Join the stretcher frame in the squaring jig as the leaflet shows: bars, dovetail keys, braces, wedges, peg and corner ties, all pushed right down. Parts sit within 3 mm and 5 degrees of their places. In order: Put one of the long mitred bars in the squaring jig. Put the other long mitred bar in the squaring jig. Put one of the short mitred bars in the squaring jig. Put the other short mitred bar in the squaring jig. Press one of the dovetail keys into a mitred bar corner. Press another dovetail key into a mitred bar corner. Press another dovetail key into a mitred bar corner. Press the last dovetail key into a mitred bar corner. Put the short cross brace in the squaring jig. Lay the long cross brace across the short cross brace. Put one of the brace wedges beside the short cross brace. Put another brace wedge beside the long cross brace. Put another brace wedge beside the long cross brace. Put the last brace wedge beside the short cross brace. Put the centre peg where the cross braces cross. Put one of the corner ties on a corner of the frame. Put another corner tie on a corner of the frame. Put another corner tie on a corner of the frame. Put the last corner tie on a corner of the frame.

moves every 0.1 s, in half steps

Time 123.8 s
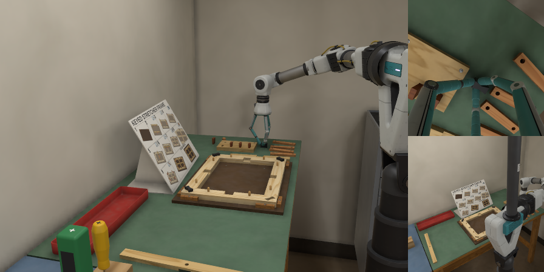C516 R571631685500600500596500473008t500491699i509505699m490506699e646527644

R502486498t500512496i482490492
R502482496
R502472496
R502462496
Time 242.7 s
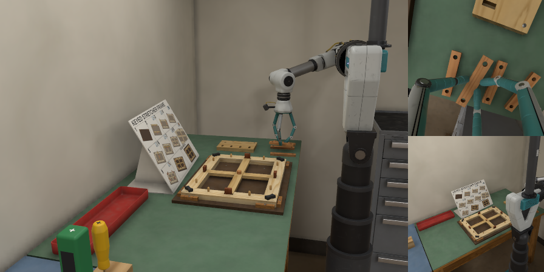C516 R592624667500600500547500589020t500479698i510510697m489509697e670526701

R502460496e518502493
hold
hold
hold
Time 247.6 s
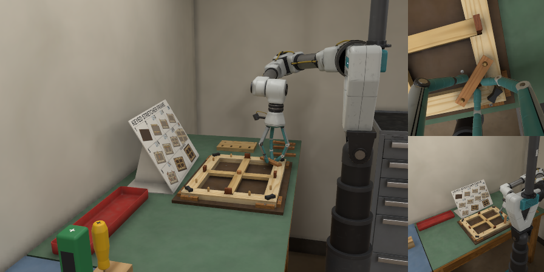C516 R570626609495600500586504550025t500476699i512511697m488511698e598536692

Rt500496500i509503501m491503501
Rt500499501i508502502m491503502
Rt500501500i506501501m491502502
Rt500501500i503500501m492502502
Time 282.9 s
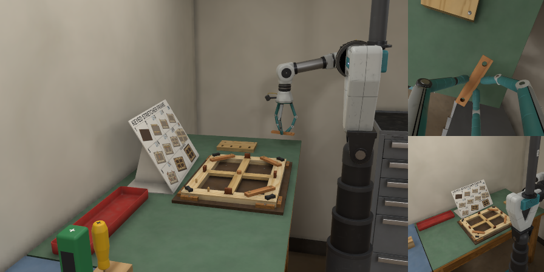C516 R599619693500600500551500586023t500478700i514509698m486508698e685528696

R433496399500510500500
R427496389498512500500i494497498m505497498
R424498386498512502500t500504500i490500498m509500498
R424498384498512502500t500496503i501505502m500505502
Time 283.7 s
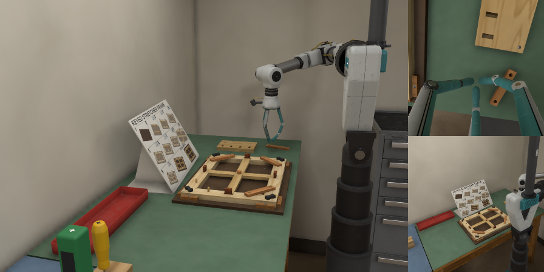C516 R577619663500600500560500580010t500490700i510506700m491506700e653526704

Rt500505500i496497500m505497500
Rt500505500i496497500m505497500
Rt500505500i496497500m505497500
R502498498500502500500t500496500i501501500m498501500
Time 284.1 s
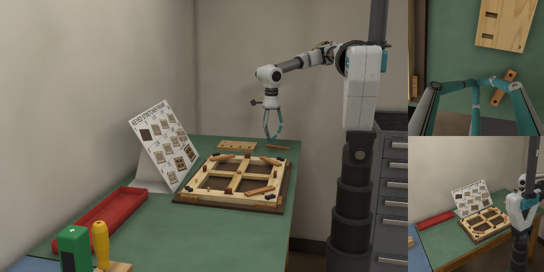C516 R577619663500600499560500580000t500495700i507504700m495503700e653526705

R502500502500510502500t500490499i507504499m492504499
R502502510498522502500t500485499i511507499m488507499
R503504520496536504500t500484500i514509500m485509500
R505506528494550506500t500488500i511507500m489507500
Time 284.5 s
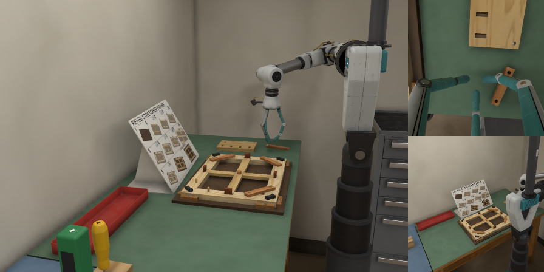C516 R577620665499600498571502571033t500476699i519512699m480511700e655526704

R506508532492560508500
R506510534494564510500t500498500
R506510534494564510500m499500500
R506510532496564510500
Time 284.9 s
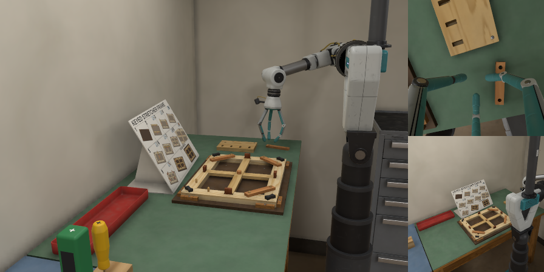C516 R578622671492600496591509540042t500473699i524514699m477514699e663527703

R504508532497564512500
R504508532499564512500
R506510532499564512500
R506510532501564512500
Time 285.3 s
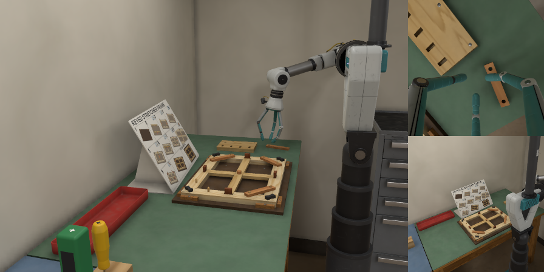C516 R578624677484599499599516504042t500473699i524514699m476514699e671527701

R505510530501564512500
R505510530503564512500e529506489
R503510528502564510500e522506493
R503508528504562510500e512508493
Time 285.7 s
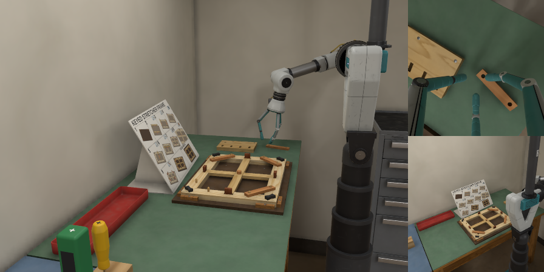C516 R578626683479598507592522468042t500473699i524514699m476514699e675528700

R501506522504550508500
R503504516504536506500
R502502508502520504500
R502500502502510502500
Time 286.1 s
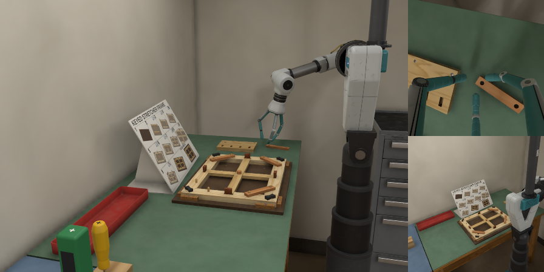C516 R578627686478597513583526451042t500473699i524514699m476514699e676528700

hold
hold
hold
R502508496
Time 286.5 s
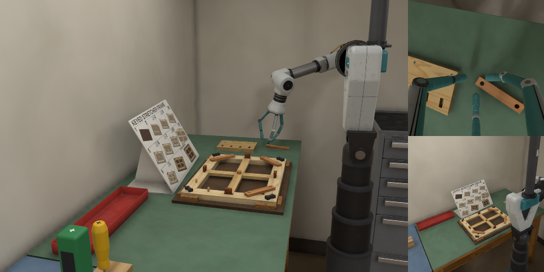C516 R578627687478596514582526449042t500473699i524514699m476514699e675528700

R502520496
R502528496
R500528496
R500520496
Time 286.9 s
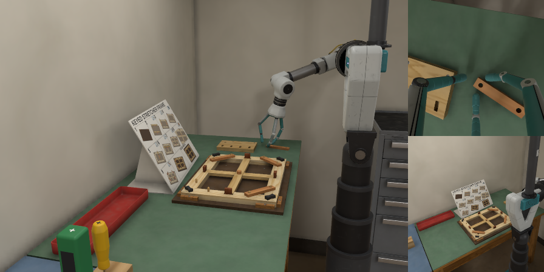C516 R578631686478597514582526449042t500473699i524514699m476514699e674528700

R500514496500500500500
hold
R502502498
Ri500500501
Rt500505500i497498501m504498501
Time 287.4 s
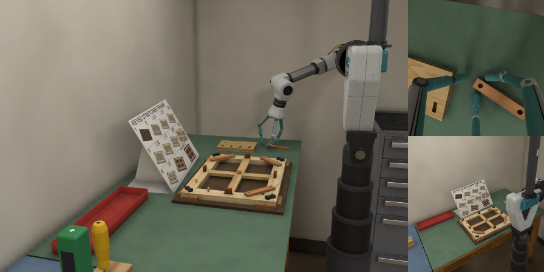C516 R578633686478597514582526449041t500473699i524513699m477513699e673528701

hold
Rt500504500i496498500m504498500
Rt500503499i496498499m504498499
Rt500505499i493497498m507497498
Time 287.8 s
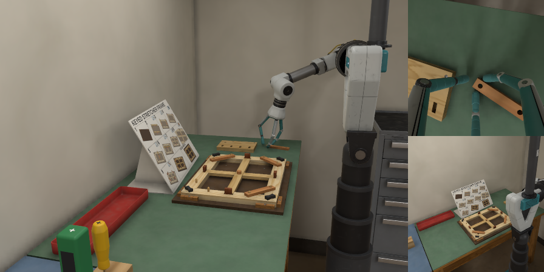C516 R578633686478597514582526449030t500479699i519510699m482510699e673528701

hold
Rt500503499i496498499m504498499
Rt500503499i496498499m504498499
Rt500502500
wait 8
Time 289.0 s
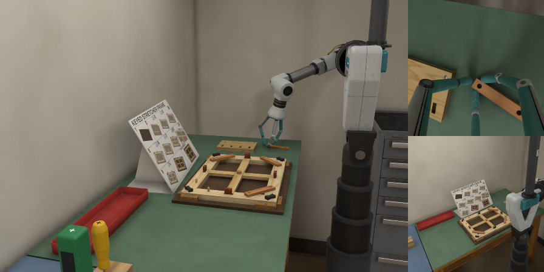C516 R578633686478597514582526449022t500484698i517508698m485508698e673528701

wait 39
R502492496
R502484496
R500470498
R500454498502500504500
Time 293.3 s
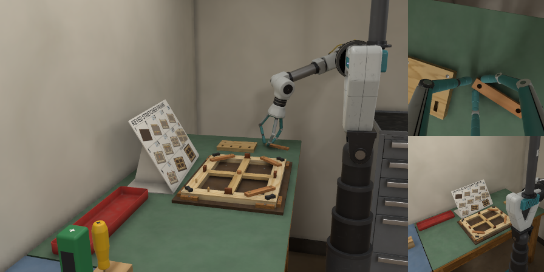C516 R578630686478597514582526449022t500484698i517508698m485507698e673528700

R498438498504500506500
R500426498504500508500
R496418498504500508500
R496414500504500508500e543508484
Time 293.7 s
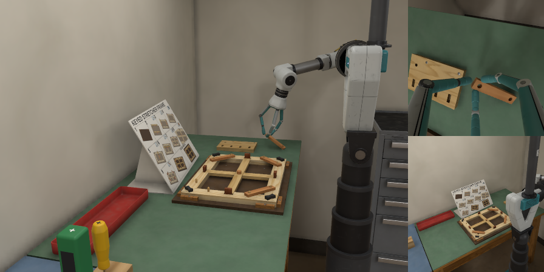C516 R577618687474595516581531450022t500484698i517508698m485507698e679528698

R494414498506500508500i496499500
R492414496506500510500
R475422487507496512500
R453438478509490512500i496499499
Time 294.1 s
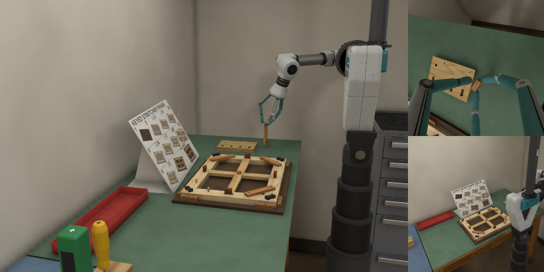C516 R576606687469593519579536451022t500484698i516508699m485507698e683529697

R428460467509484514500
R410480458509480514500
R402492455507478516500
R400498453507478516500
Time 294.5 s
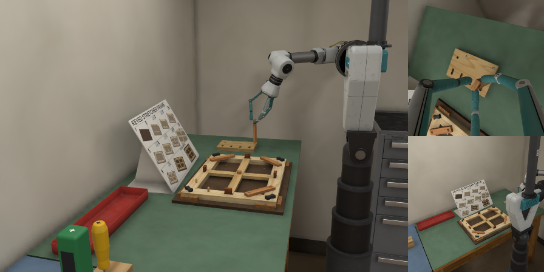C516 R559601680459589519581546463022t500484698i516508699m485507698e671527701

R398500453507478516500
R397500451505476516500
R398500453505476516500
R400500453505476518500
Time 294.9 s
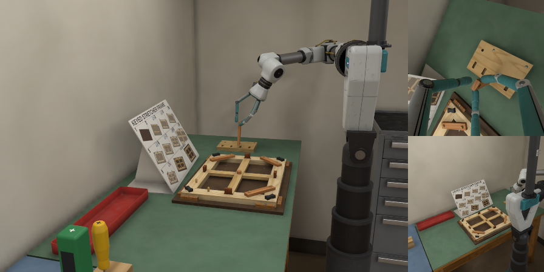C516 R543601673450585516581552474022t500484698i516508699m485507698e655524704

R400500453505478518500
R400500453503478518500e422490502
R402500453503478518500e424490498
R404498457503478518500e430488497
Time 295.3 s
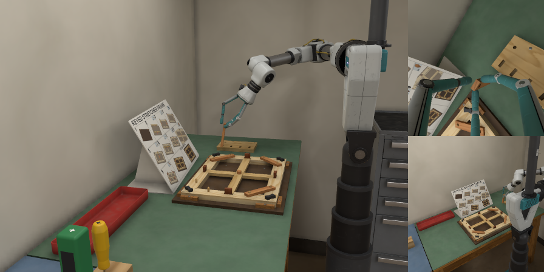C516 R523601665439579510578562487022t500484698i516508699m485507698e640523705

R416498460503480516500e442498495
R434496469501484512500
R459498478500490508500
R479498489
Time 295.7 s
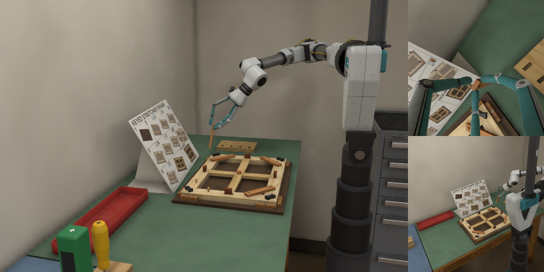C516 R512601660434575506575566494022t500484698i516508699m485507698e631522704

hold
hold
hold
hold
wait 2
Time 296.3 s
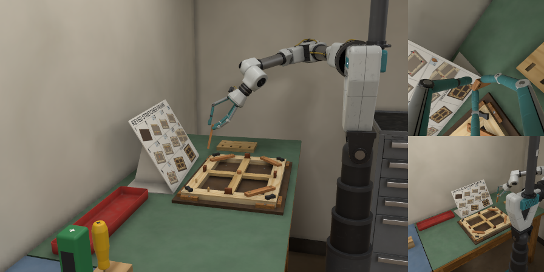C516 R511601660433574505574567494022t500484698i516508699m485507698e630522704

hold
hold
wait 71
R512508497
R524518501
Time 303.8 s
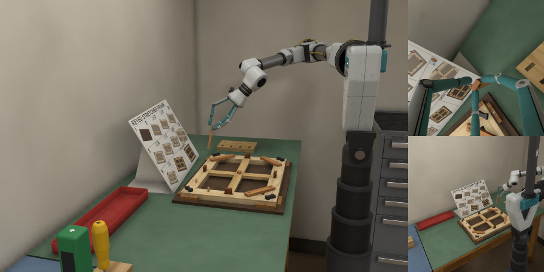C516 R511602660433574505574567494022t500484698i516508699m485507698e630523704

R536530502
R538534502
R534534502
R528530499
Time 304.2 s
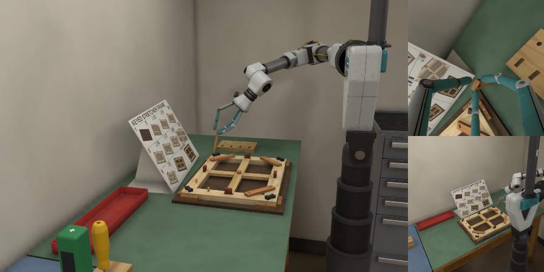C516 R517608661433574505574567494022t500484698i516508699m485507698e635525704

R528522499
R532520496
R542522494500500498500
R552528493
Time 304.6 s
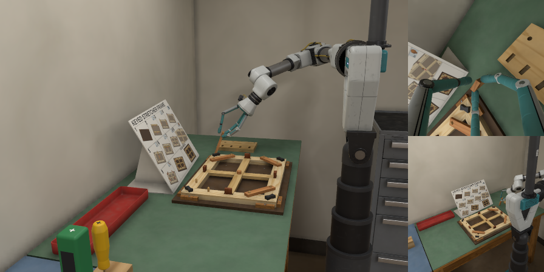C516 R523612661433574505574567494021t500484698i516508699m484507698e639526705

R556536493
R556542493
R550548494
R544552494
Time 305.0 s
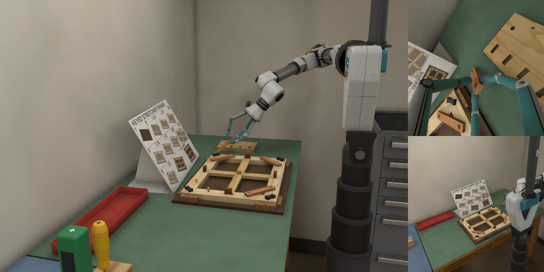C516 R531618660434575505574567494021t500484698i516508699m485507698e645528705

R536554494
R528552495e502506500
R520546495e496504500
R514536495500500498500e494502500
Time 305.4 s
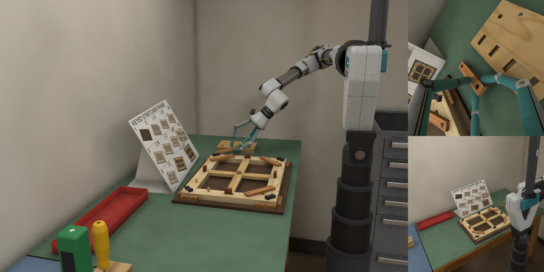C516 R536628659434575505574567494021t500484698i516508699m485507698e645530705

R508528498e498508500
R508524498e496508498
R504516496
hold
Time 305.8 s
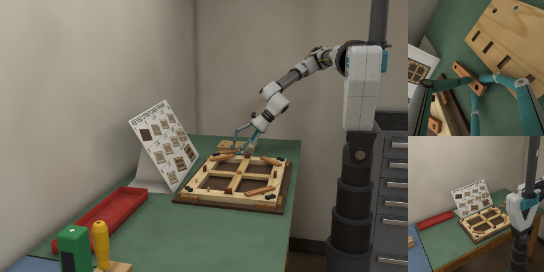C516 R537632659434575505575566494020t500484698i516503698m484507698e644531705

hold
hold
hold
R500500490
R499498482
